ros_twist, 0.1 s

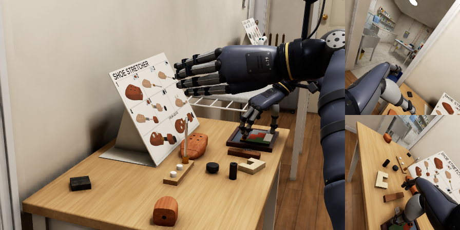R 268 -489 84, 12 -6 -99, 93 35 9, 86, tips 16 -4 124, 24 97 125, 6 97 125, -10 40 66, -22 39 60. L 497 -3 371, 42 -83 -36, -90 -43 -7, 96, tips 15 12 123, 21 -106 124, 4 -106 125, -13 -107 122, -28 -104 102. Base. Camera 600 750 518, -5 -95 -30, -100 5 2

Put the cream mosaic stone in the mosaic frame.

right_twist: {linear: {x: 0.072, y: 0.203, z: -0.025}, angular: {x: 0.08, y: 0.25, z: 1.00}}
right_gripper: {position: 0.086}
right_thumb: {thumb_x: 0.000, thumb_y: 0.000, thumb_z: 0.000}
right_index: {index_x: 0.000, index_y: 0.000, index_z: 0.000}
right_middle: {middle_x: 0.000, middle_y: 0.000, middle_z: 0.000}
right_ring: {ring_x: 0.000, ring_y: 0.000, ring_z: 0.000}
right_little: {little_x: 0.000, little_y: 0.000, little_z: 0.000}
left_twist: {linear: {x: 0.000, y: 0.000, z: 0.000}, angular: {x: 0.00, y: 0.00, z: 0.00}}
left_gripper: {position: 0.096}
left_thumb: {thumb_x: 0.000, thumb_y: 0.000, thumb_z: 0.000}
left_index: {index_x: 0.000, index_y: 0.000, index_z: 0.000}
left_middle: {middle_x: 0.000, middle_y: 0.000, middle_z: 0.000}
left_ring: {ring_x: 0.000, ring_y: 0.000, ring_z: 0.000}
left_little: {little_x: 0.000, little_y: 0.000, little_z: 0.000}
cmd_vel: {linear: {x: 0.000, y: 0.000}, angular: {z: 0.00}}
